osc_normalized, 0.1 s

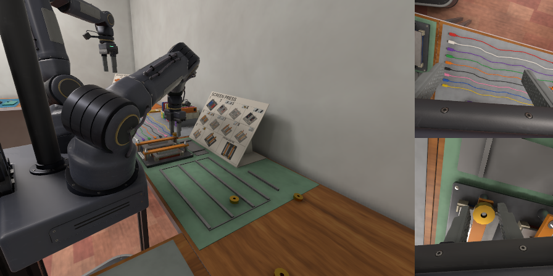R 498 171 69, 0 0 -100, 16 -99 0, 38. L 321 482 365, 0 0 -100, 0 100 0, 110. Base. Camera -60 -624 408, 66 66 -35, 72 -69 4

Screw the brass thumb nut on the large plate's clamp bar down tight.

[0.000, 0.000, 0.000, -0.001, 0.001, 0.018, 0.58, 0.000, 0.000, 0.000, 0.000, 0.000, 0.000, -1.00, 0.000, 0.000, 0.000]
